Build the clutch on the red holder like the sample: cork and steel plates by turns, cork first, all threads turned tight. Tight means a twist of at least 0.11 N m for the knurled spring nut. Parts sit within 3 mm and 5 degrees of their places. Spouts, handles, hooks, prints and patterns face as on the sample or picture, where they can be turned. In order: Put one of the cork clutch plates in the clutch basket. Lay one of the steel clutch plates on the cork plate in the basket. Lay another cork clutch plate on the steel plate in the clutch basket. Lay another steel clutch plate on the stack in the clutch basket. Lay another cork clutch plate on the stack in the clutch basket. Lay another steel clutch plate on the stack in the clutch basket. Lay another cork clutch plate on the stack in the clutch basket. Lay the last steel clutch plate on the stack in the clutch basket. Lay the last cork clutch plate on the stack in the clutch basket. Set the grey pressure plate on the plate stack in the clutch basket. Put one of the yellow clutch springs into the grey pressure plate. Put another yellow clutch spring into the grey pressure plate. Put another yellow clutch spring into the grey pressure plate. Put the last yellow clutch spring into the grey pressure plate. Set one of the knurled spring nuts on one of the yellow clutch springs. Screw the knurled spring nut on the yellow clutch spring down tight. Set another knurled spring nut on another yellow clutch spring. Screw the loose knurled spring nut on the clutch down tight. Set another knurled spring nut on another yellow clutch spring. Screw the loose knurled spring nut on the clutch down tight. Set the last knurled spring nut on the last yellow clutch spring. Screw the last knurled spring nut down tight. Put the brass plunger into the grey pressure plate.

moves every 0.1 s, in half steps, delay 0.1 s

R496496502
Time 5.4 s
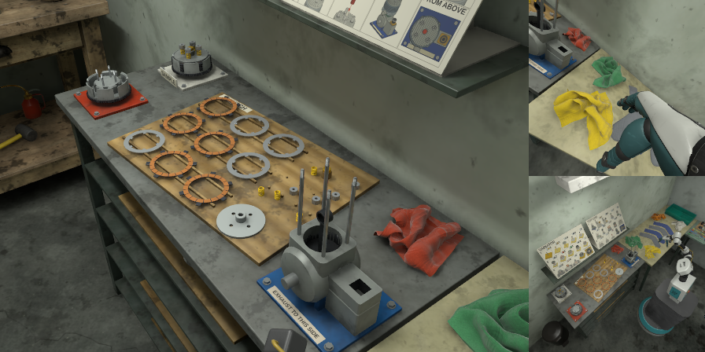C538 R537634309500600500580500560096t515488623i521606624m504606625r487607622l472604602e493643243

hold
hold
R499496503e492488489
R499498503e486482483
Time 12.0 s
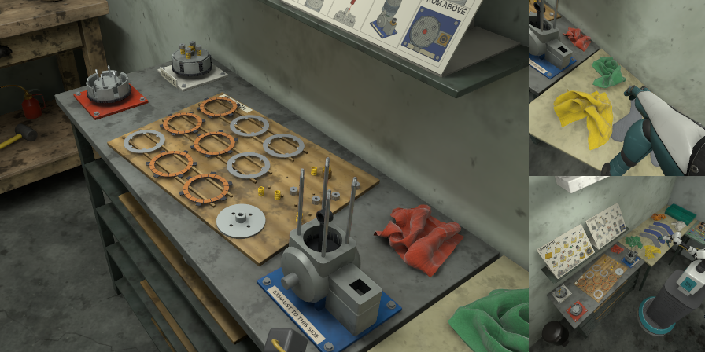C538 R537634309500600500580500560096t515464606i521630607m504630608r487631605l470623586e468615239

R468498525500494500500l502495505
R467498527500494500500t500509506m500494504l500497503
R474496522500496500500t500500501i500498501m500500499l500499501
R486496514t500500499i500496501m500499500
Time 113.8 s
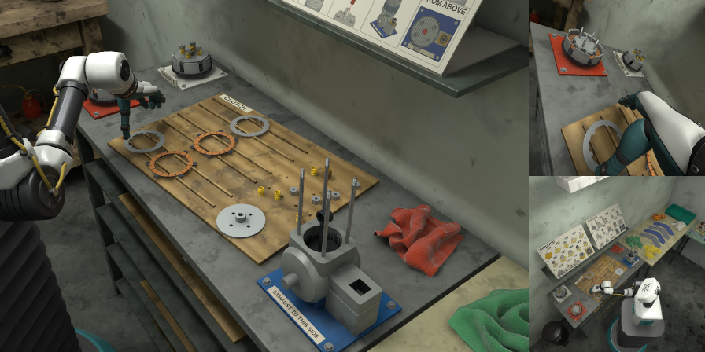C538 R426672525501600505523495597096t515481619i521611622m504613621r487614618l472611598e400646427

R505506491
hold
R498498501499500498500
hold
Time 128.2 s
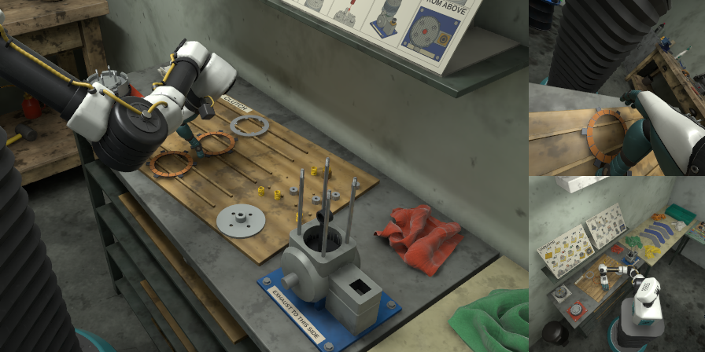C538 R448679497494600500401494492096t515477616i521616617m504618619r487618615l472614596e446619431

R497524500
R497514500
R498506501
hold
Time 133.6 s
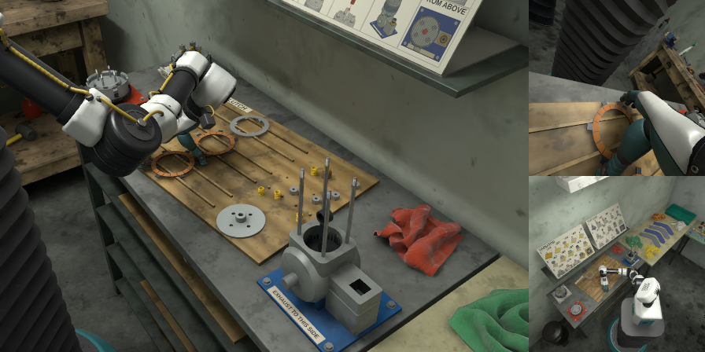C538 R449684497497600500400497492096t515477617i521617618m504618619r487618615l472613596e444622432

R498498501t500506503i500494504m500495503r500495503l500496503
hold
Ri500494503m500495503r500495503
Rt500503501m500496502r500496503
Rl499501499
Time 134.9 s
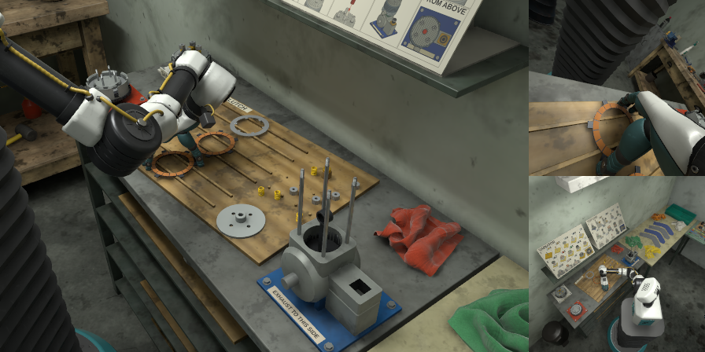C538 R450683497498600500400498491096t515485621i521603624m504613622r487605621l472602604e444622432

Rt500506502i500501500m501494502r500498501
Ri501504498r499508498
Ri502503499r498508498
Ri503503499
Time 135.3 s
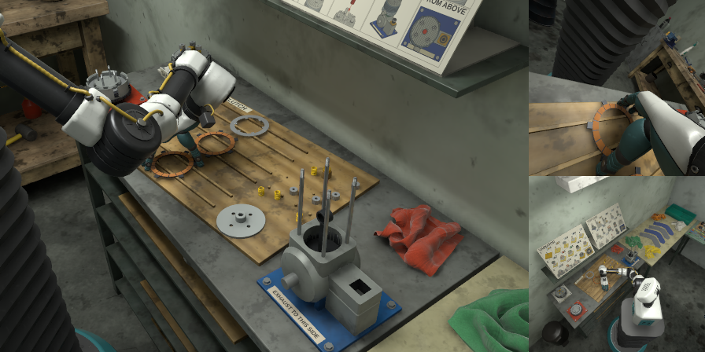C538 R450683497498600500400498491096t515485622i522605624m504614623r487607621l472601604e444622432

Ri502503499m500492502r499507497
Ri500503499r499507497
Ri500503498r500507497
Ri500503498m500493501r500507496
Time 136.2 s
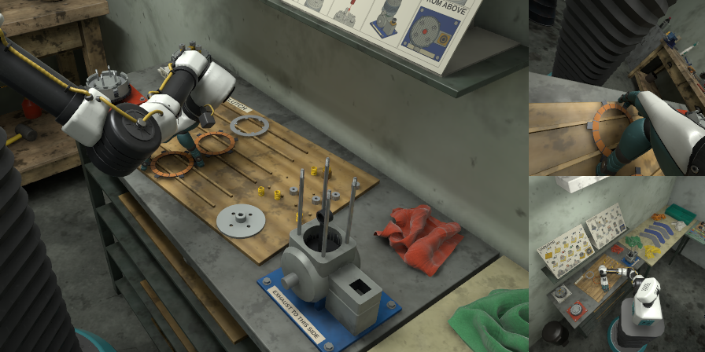C538 R449683497498600500400498491096t515484621i523613621m504613623r485625613l472601604e444622432

R498484501
R498472501i501507496r499506497
R499462498i500508495r500503498
R497460500i500508495r500503499
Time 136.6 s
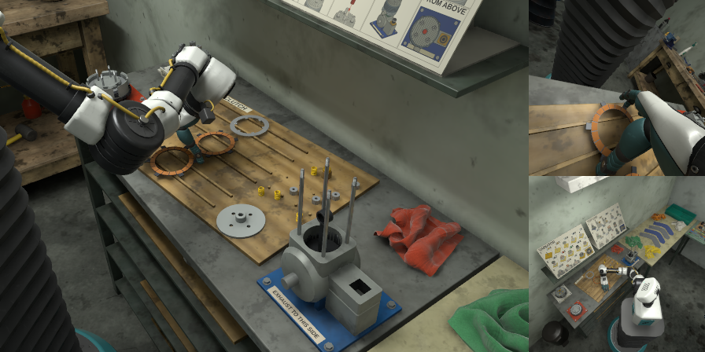C538 R450680497498600500400498492096t515484621i524620616m504613623r484631609l472601604e445620432

R497468500i500508495r500502499
R497482500
hold
hold
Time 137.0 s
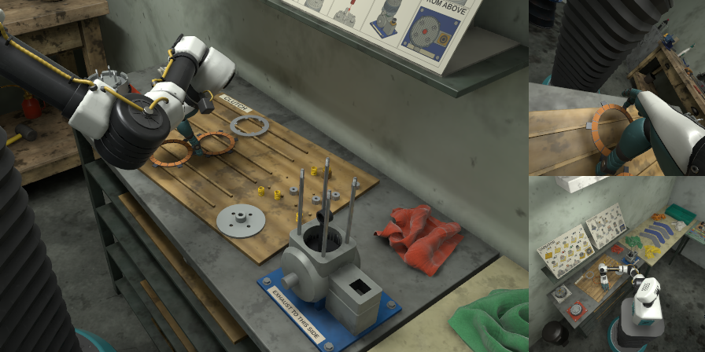C538 R449675497497600500400497492096t516484621i524629611m504613623r484634608l472601604e448616430

R498496501
hold
hold
R484490521500506500500
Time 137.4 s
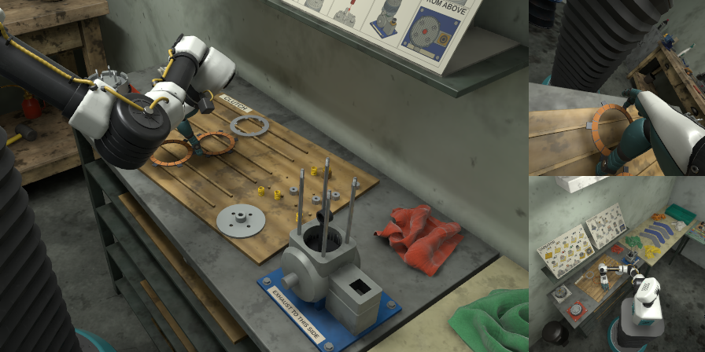C538 R449675497497600500400497492096t516484621i525629611m504613623r484634608l472601604e449616430

R469484544500514497500
R449476567500522497500
R441472582500526497500
R435470592500528497500
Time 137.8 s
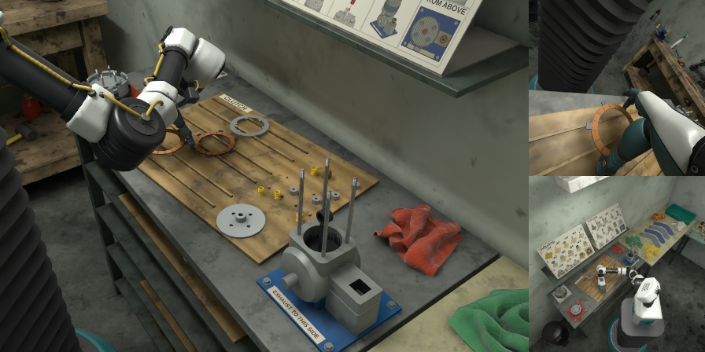C538 R443672507499600500400499503096t516484621i524629611m504613623r484634608l472601604e445620434

R435468592500528497500
R434468590500530497500
R436470589500530500500
R434470590500530500500
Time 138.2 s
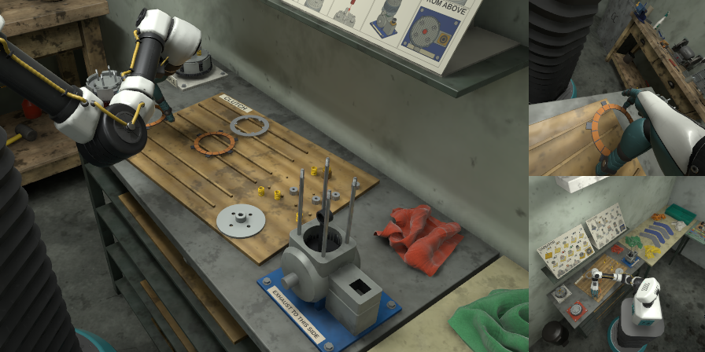C538 R428665529500600500404500526096t516484621i524629611m504613623r484634608l472601604e430632452

R435468592502528499500
R434472590502528499500
R434480590500530500500
R433488591501530502500
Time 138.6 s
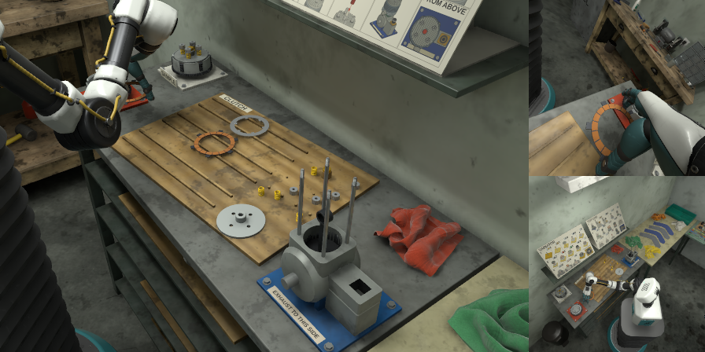C538 R416661545500600499410500543096t516484621i524629611m504613623r484634608l472601604e418635465

R434492590503530500500
R434496590503530500500
R434496590504530502500
R436496589505530503500
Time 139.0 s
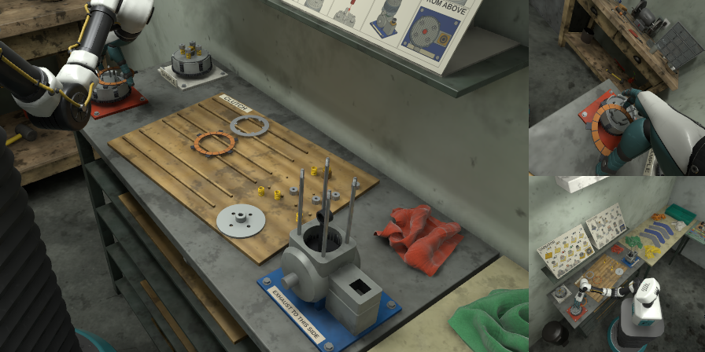C538 R403660565499600500421499562096t516484621i524629611m504613623r484634608l472601604e400634480

R441502582505526503500
R460526556504518502500
R480548526503510500500
R495552504
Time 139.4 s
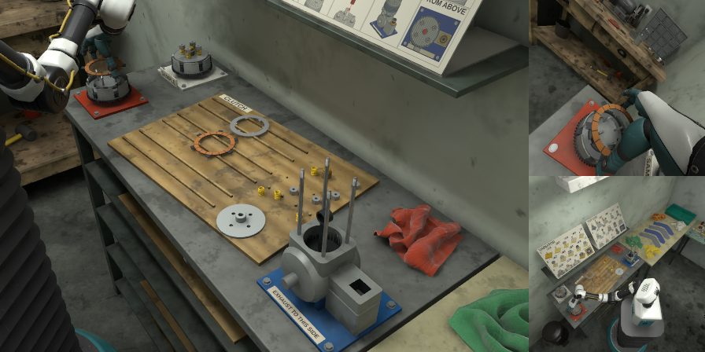C538 R393663580497600502432496574096t516484621i524629611m504613623r484634608l472601604e388629489

R500536497
R500516497
hold
hold
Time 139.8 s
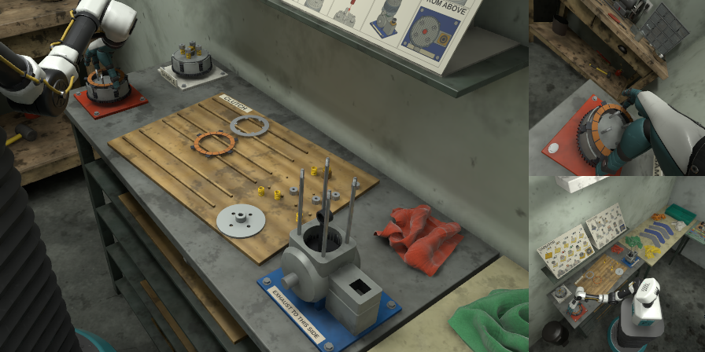C538 R393670580497600503433496574096t516484621i524629611m504613623r484634608l472601604e388630488

hold
hold
R499502498
R499506498
R499508498
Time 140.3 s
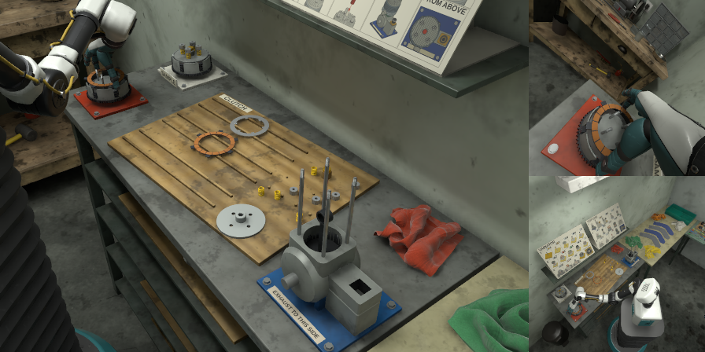C538 R393671580497600503433496574096t516484621i524629611m504613623r484634608l472601604e388630488

R499506498
R499506498
R496506498
R496508498
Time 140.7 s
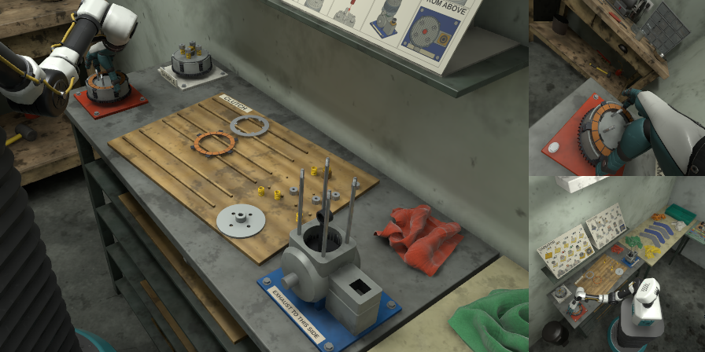C538 R393673580497600503433496574096t516484621i524629611m504613623r484634608l472601604e388630488

R497506500
R499504498
hold
hold
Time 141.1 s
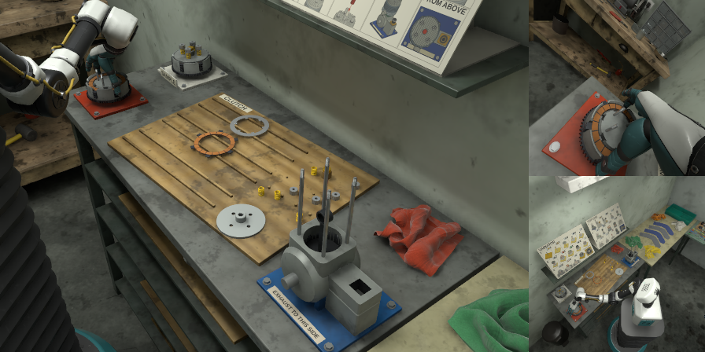C538 R393675580497600503433496574096t516484621i524629611m504613623r484634608l472601604e388631488

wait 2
Rt499505502i501503497m500496501
Rt500502500i500501499m500498500
Rt500499499m500501499r500501499l500501499
Rt500498498m500502498r500502498l500503498
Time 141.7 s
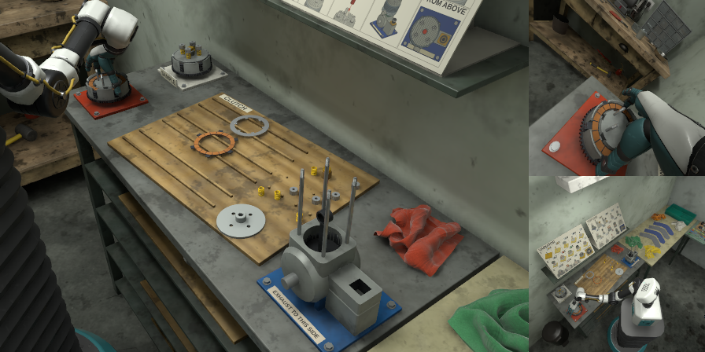C538 R393675580497600503433496574096t516483621i525631609m504613623r484634608l472601604e388631488

Rt499494496i496484509m500498500r503485508l500511492
Rt499499499i496487507m500496501r503475513l500505497
Rt500506502i497487507m500498500r503483508l500508495
Rt500514505i499492504m500498500
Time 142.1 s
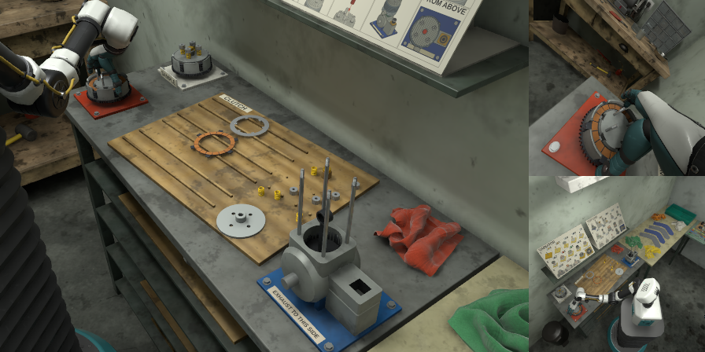C538 R393675580497600503433496574096t515480618i521618617m504612622r487617617l472609599e388631488

R496494498t500515505i500492503m500494502r500496502l500498501
R496482498t500511503m500491502
R496464501t500508502m500490503r500495503l500496503
R496440501t500506501i500498501m500494502r500496502l500497502
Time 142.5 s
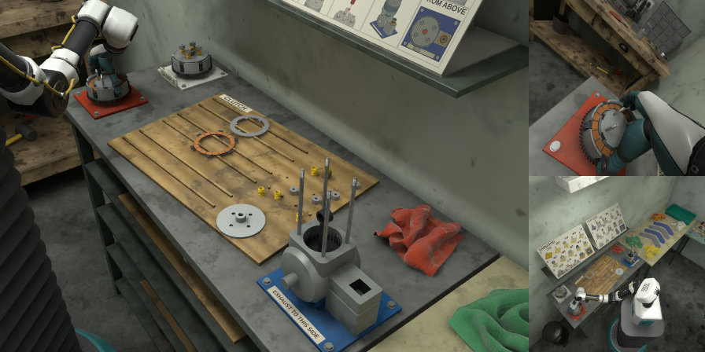C538 R393674579497600503433496574096t515486621i521611620m504610623r487612619l472608599e388631487

R494426502500500500500t500491496i500504499m500510496r500505496l500505497
R493434501t500489496m500512496r500506496
R497454500t500488495
R500476497t500497499m500503499
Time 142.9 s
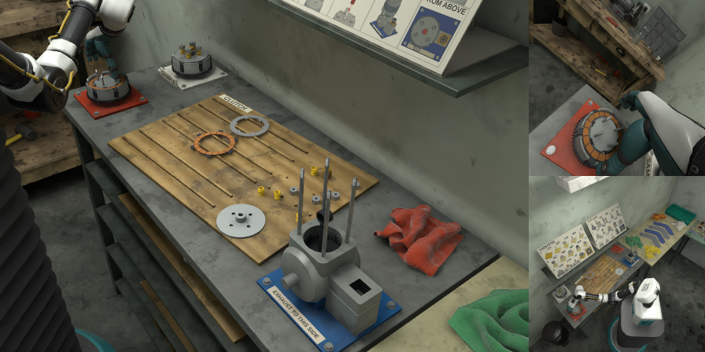C538 R393661580497600503433496574096t515479618i521614619m504614621r487614617l472612597e387629490

hold
Rt501502501
hold
Rt499500500
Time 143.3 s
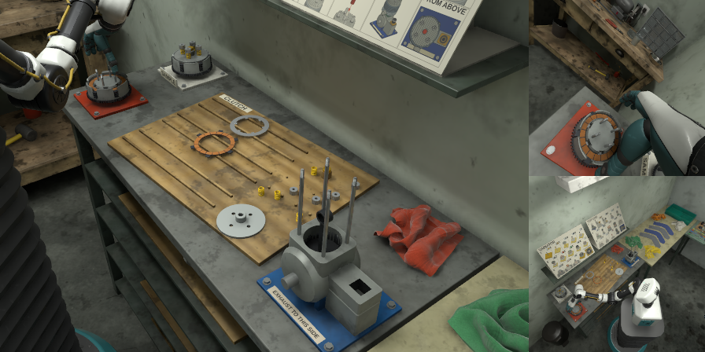C538 R393659580497600503433496574096t515479618i521614619m504615620r487615617l472612597e388629490

Rt499500500
R496496498
hold
R496496498
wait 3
R518496490500510500500t500501500i500501499m500499500r500499501l500499501
R539496484499522498500t500507503i500499501m500497501
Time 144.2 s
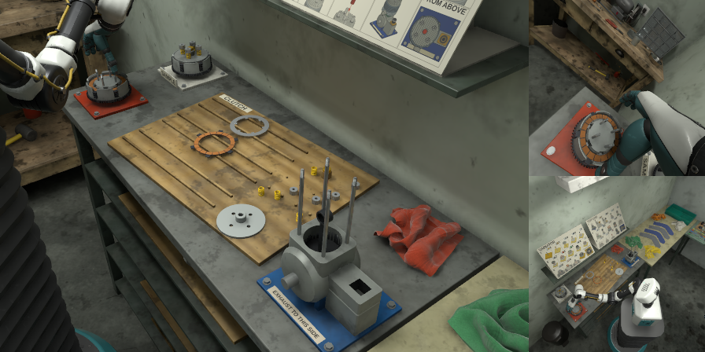C538 R393659580497600503433496574096t515479618i521614619m504615620r487615617l472612597e387629490

R555498476497532497500t500502500i500501499m500499500
R562498472497538497500t500507502i500498501m500498500
R567498471497540500500t500498499i500499501m500500501
R567496474497540500500t500503502m500499501
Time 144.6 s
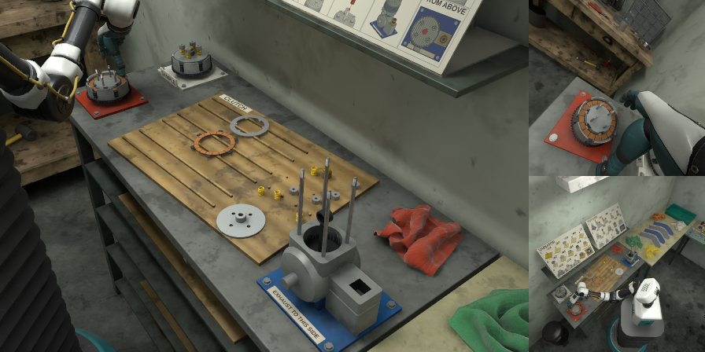C538 R405659575499600502453498588096t515484620i521614619m504613621r487614617l472611598e393634482

R567496474497538497500t500509503i500496502m500498501
R567498474497538497500t500516504i500493502m500495501
R568496473499540498500t500495498i500500501m500501500
R565498472499538498500i500503500
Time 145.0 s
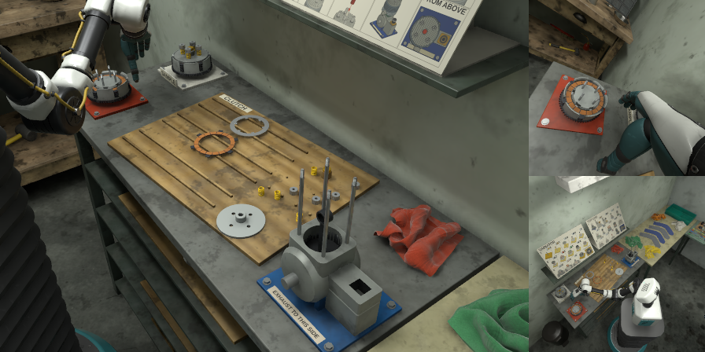C538 R418659570500600500476499597096t515492622i521610621m504611622r487614617l472611598e398636478

R565500472499538498500i500504499
R565504472500538500500
R568506473502540499500
R568510473500540500500
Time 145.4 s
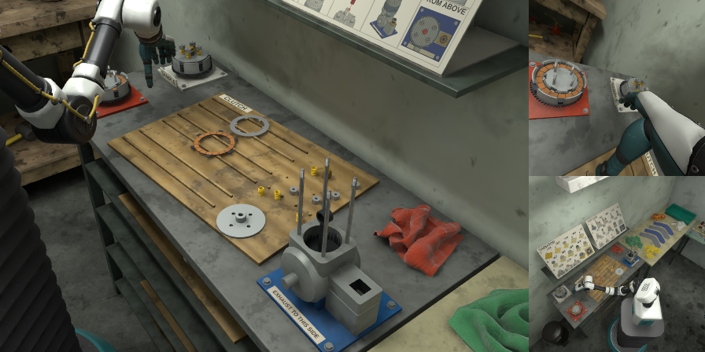C538 R432660565500600500504500600096t515482619i521613621m504613622r487614617l472611598e405637472

R567512474500540500500
R565514472499538498500
R565514472499538498500
R568514473500540500500
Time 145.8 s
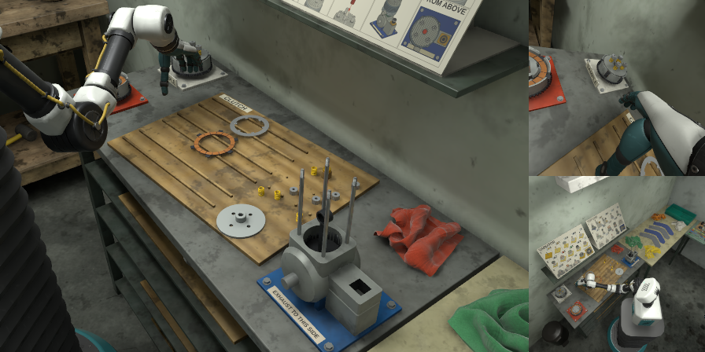C538 R447663559500600500532500595096t515481619i521613620m504613622r487614617l472611598e411638466

R568514473502540499500
R568514473500538497500
R565512472500538497500
R565512472500540497500
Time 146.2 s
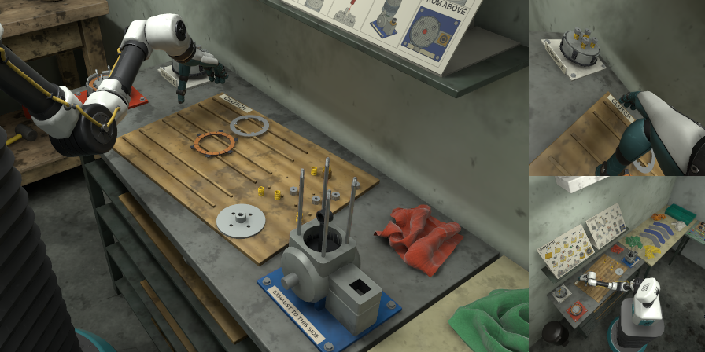C538 R463667553500600500560500580096t515481619i521613620m504613622r487614617l472611598e418637462

R565512472502540496500
R567512474502538496500
R567512474502538496500
R567512474502538496500
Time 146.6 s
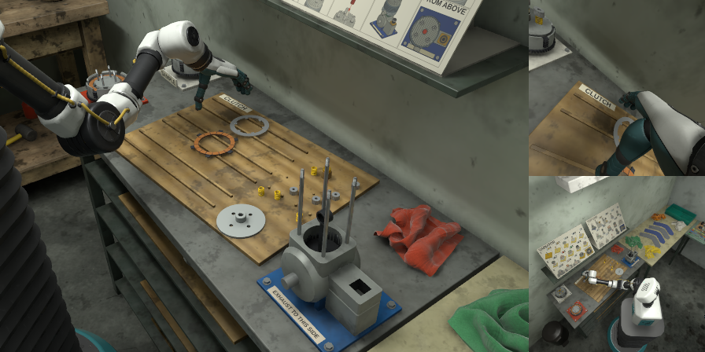C538 R475670548502600501578498563096t515481619i521613620m504613622r487614617l472611598e421635461

R559512475503536495500
R553510477502532496500
R540506483503524497500
R525502490502516499500
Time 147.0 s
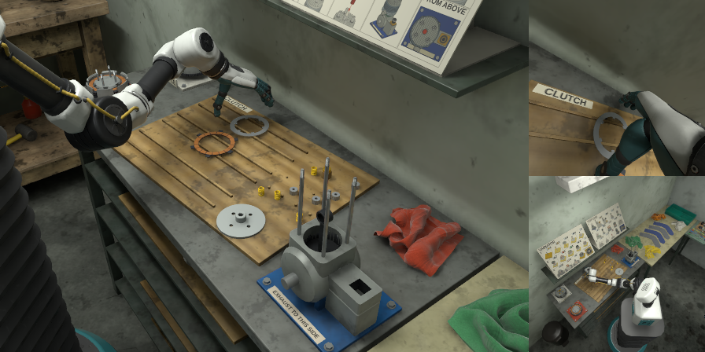C538 R489673543505600502591495541096t515481619i521613620m504613622r487614617l472611598e424633462

R509500492500508497500
hold
hold
R497498500500500500500
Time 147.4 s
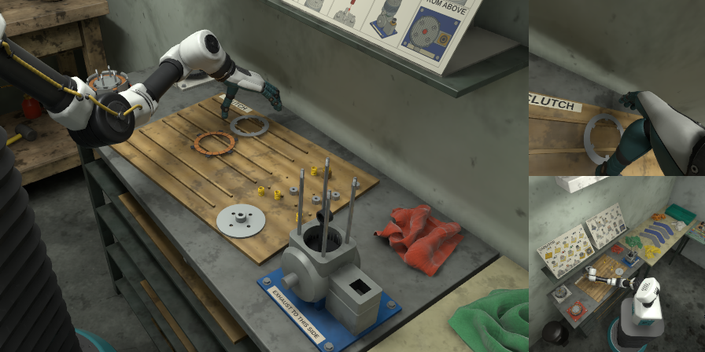C538 R493674542506600502594493534096t515481619i521613620m504613622r487614617l472611598e425632463

hold
hold
R497514497
R496530498
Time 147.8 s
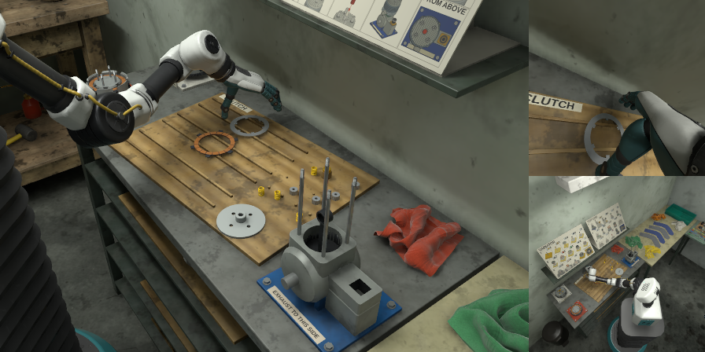C538 R493674542506600502594494534096t515481619i521613620m504613622r487614617l472611598e425632463

R499536498
R501530502500500500500
R503522500
R503512500
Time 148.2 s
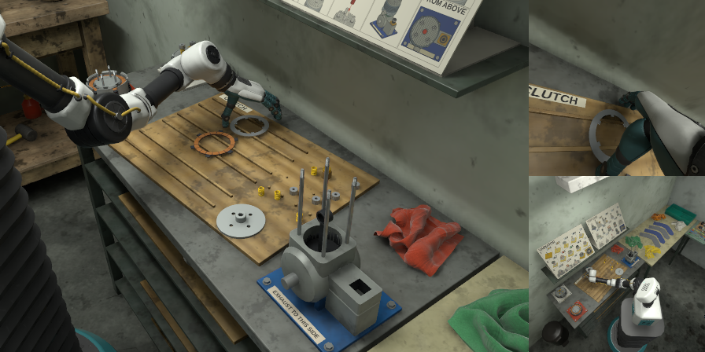C538 R493681542506600502594494534096t515481619i521613620m504613622r487614617l472611598e423632464

R500504500500500500500
hold
hold
hold
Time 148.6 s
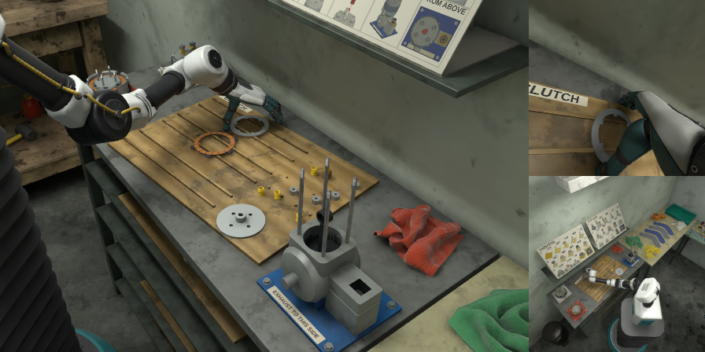C538 R493683542505600502594494534096t515481619i521613620m504613622r487614617l472611598e423632466

R500496497
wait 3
Ri502508497m500492502r499505498
hold
Ri502508496m500492501
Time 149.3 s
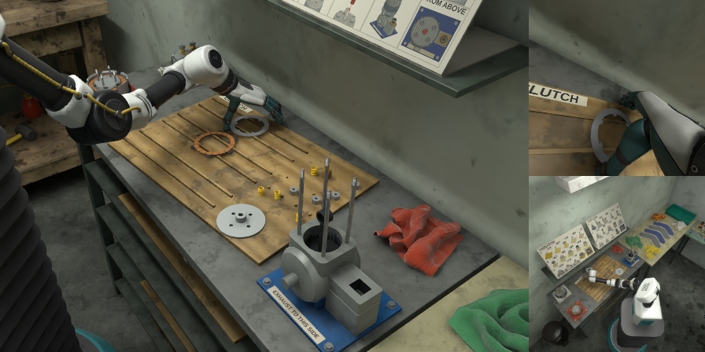C538 R494683542505600502594494534096t515481619i521615620m504612622r487615617l472611598e423632465

Rm500492501r499502499
Ri501503498m500492501r499502500
Rm500492501
Rm500492500
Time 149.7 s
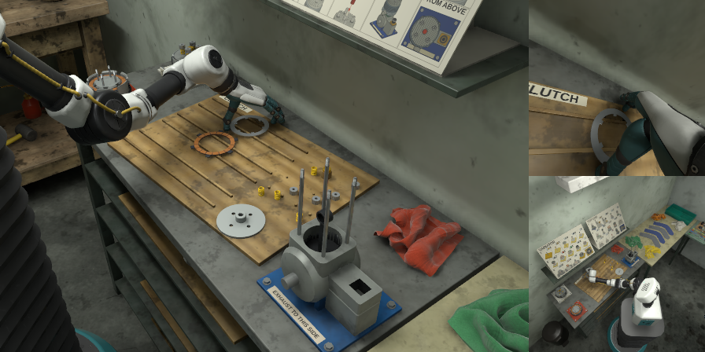C538 R494683542505600502594494534096t515480619i523621617m504599624r486620615l472611598e423632465

Ri500503498m500492500r500503499
Ri500503498m500492500
Rm500494501r500503499
Ri500503498m500494501r500502499
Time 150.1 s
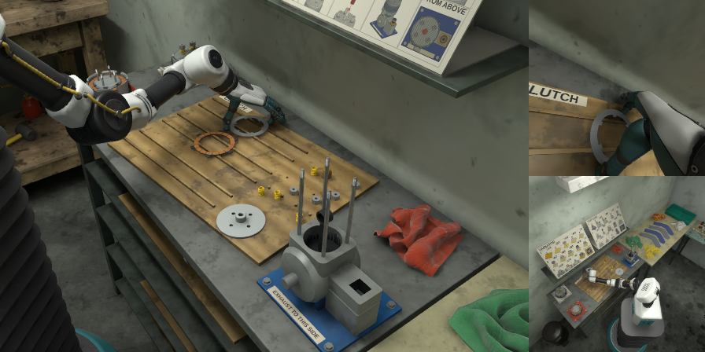C538 R494683542505600502594494534096t515480619i523622616m504592624r485623615l472611598e423632465

Rt500501501i500503498
hold
Ri500503498
hold
Ri501503498
R497496497i501503498
R497490497t499502501i501503498
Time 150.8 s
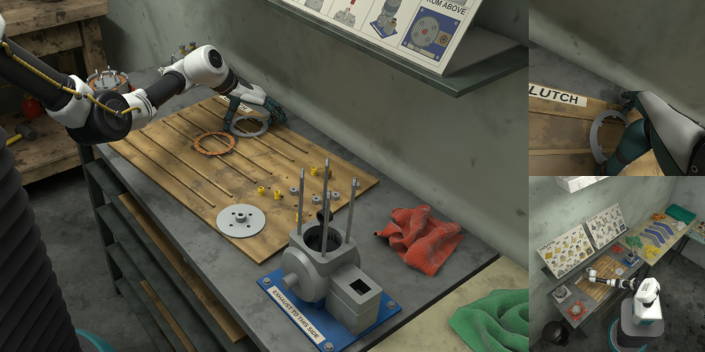C538 R494683542506600502594494534096t516480619i524626614m504591625r485625614l472611598e423632465

R497482497i500503498
R497466500i500503498m500497500
R497454500t500503501i500503498
R498454501i500503498
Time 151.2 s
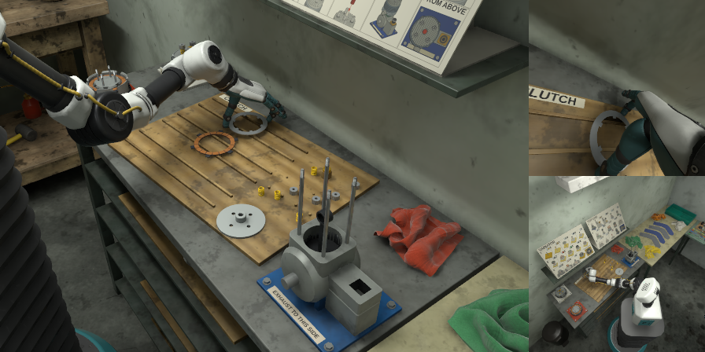C538 R494679542505600502594494534096t515479619i524629611m504590625r485625614l472611598e424632464

R499466498m500498499
R499480498
hold
hold
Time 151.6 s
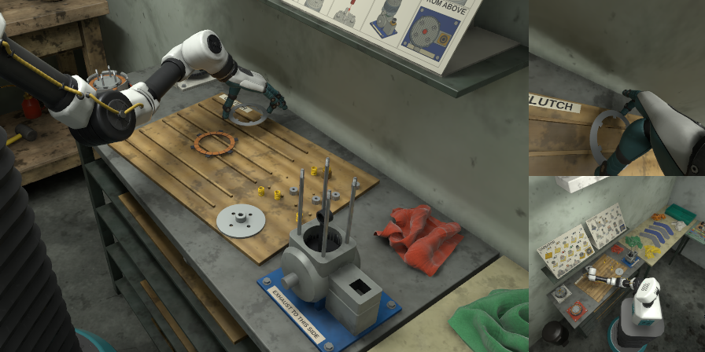C538 R494674542505600502594494534096t516479619i524631610m504590625r485625614l472611598e425631464

hold
hold
R476488512498494501500
R452478526498486504500
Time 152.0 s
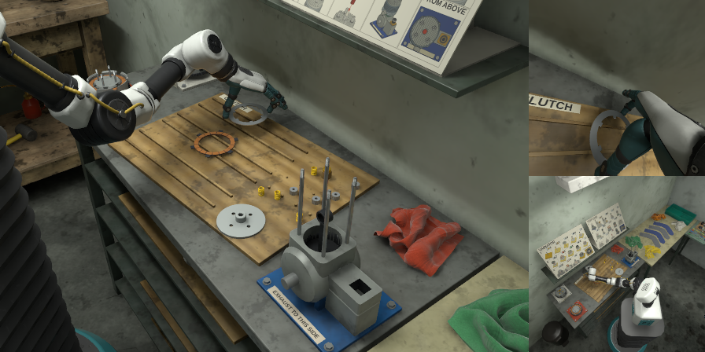C538 R494674542505600502594494534096t516479619i524631610m504590625r485625614l472611598e425631464

R425468544498480504500
R412464551497476505500
R402462557497472505500
R403460556498472504500
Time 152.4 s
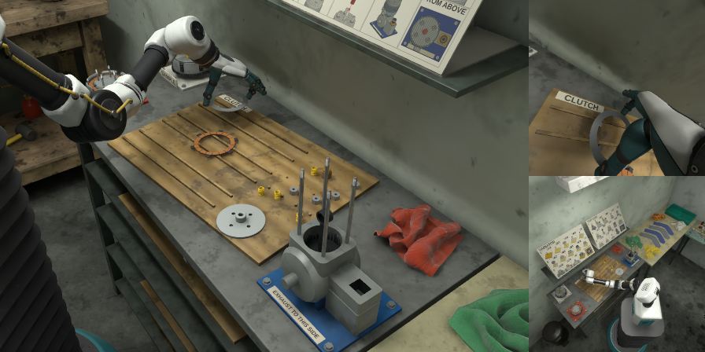C538 R478668552502600500588498548096t516479619i524631610m504590625r485625614l472611598e420633468

R403462556500472503500
R403462556500472503500
R400468558500472500500
R399476557500474500500
